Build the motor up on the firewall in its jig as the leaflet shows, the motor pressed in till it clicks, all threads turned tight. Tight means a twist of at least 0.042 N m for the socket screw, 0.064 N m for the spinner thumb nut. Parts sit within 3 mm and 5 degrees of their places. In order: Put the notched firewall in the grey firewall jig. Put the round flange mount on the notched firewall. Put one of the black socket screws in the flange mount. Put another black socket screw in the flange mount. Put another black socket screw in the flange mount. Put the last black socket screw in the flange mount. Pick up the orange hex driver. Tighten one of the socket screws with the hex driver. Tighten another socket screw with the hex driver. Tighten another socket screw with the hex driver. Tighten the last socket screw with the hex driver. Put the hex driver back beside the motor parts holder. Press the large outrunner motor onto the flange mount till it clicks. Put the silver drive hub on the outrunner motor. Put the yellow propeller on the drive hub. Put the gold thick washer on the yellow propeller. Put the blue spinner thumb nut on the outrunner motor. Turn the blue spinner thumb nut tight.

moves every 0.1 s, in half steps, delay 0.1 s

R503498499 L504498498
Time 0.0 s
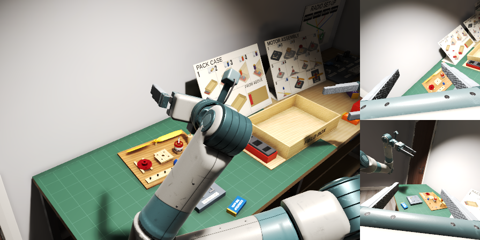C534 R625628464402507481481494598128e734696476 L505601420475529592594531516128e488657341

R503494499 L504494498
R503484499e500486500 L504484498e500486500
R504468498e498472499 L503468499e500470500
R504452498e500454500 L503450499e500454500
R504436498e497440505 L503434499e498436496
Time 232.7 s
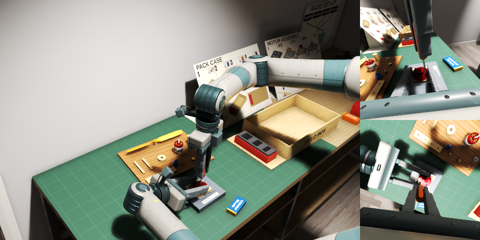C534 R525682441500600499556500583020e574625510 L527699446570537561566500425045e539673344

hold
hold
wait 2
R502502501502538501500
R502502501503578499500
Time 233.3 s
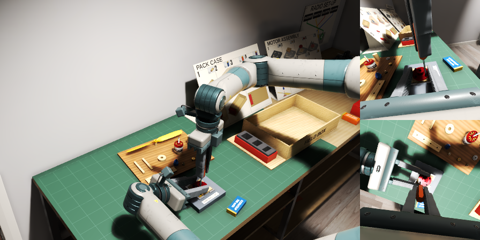C534 R525682441500600499562500578020e574625510 L527699446570537561566500425045e539673344

R501502503503612499500
R501502503501626498500e501510496
R501502503501632498500e498496499
R502502501503628499500
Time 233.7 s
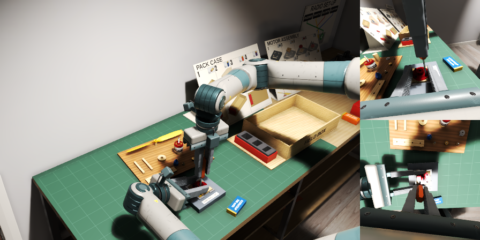C534 R525682441500600499594500534020e575627509 L527699446570537561566500425045e539673344

R502502501503596499500
hold
hold
hold
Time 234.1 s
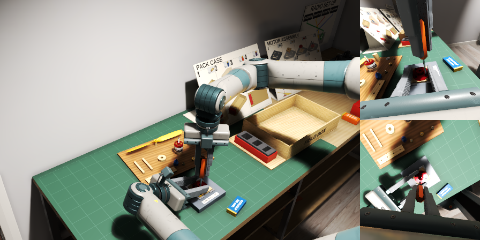C534 R525682441500600499600500494020e575627509 L527699446570537561566500425045e539672344

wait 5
R502498501
R502494501
R502490501
R502486501503494499500
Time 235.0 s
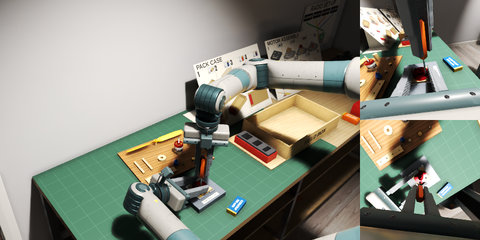C534 R525682441500600499600500493020e575627509 L527699446570537561566500425045e539672344

R502486501503458499500
R503490499502416501500
R501494498500380500500
R501498498499362502500
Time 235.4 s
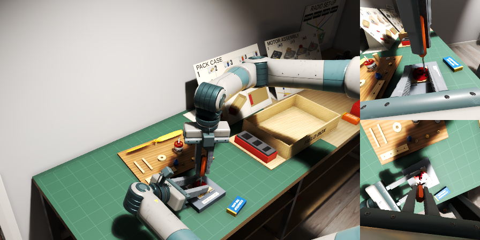C534 R525681441500600500597500525020e574624509 L527699447570537561566500425045e539672344

R501498498497356501500
R503498499499354502500
R503498499499354502500
R501498498500354500500
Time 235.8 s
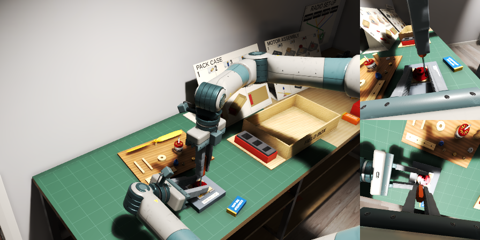C534 R525681441500600500544500590020e574621510 L527699447570537561566500425045e539672344

R501498498500354500500
R501498498500352500500e493472503
R501498498500352500500
R500496500499352502500
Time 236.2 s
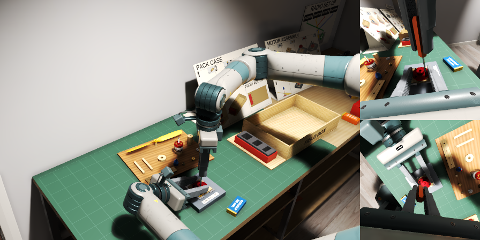C534 R525681441500600500478500597020e573617511 L527699446570537561566500425045e539673344

R501498498497354501500
R503498499498354499500
R503498499498352499500
R501498498500352500500
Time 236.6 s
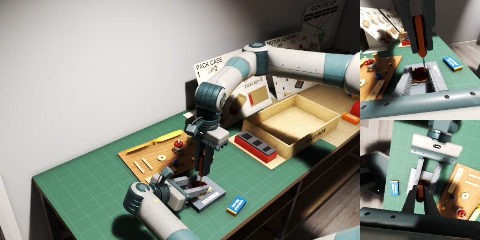C534 R525681441501600500416501554020e572614511 L527699447570537561566500425045e539673344

R501498498499352502500
R501498498499352502500
R501498498499352502500
R501498498500352500500e494478498
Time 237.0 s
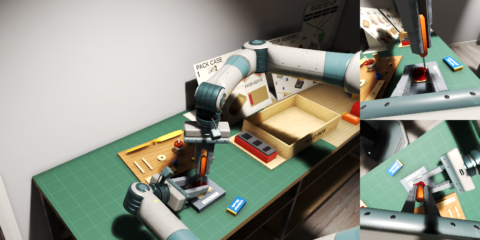C534 R525681441500600499402500479020e572612512 L527699446570537561566500425045e539673344

R503498499500354500500
R501498498500354500500
R501498498500354500500
R501498498500352500500
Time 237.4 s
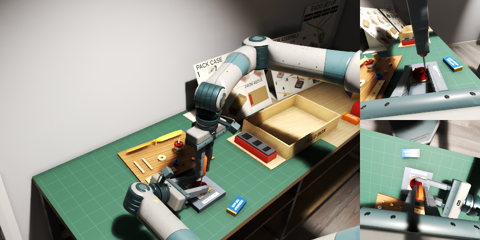C534 R525681441501600500453500412020e572608512 L527699446570537561566500425045e539672344

R501498498500352500500
R501498498499352502500
R501498498499352502500
R503498499499360502500
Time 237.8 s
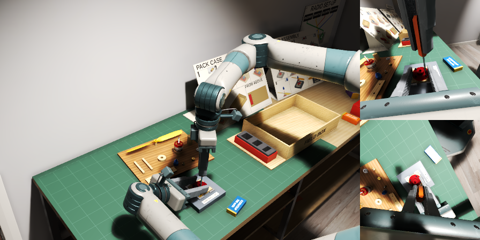C534 R525681441500600500519500402020e571607512 L527699446570537561566500425045e539672344

R501500498500396500500
R501504498500438500500
R499508497
R501508498
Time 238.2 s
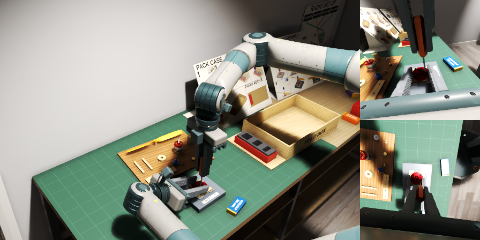C534 R525682441501600500560499420020e571606512 L527699446570537561566500425045e539672344

R501508498
R501508498
R503508499
R503508499500506500500
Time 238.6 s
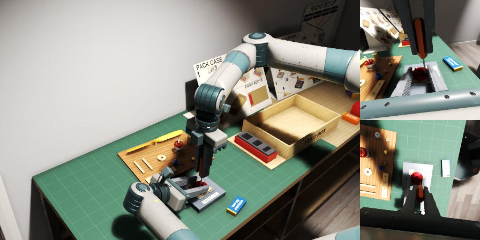C534 R525682441500600500561500421020e571606511 L527699446570537561566500425045e539672344

R502508501500534500500e502506501
R502508501500570500500e502506501
R502508501500598500500
R502508501500612500500
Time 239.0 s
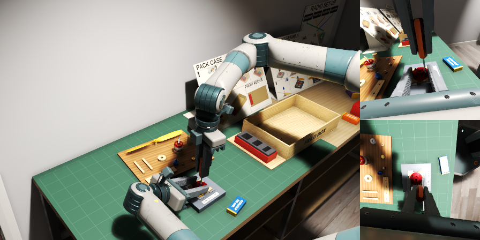C534 R525682441500600500532499405020e571606512 L527699446570537561566500425045e539672344

R503508499500618500500
R503508499503620499500
R503506499503620499500
R502506501501614498500
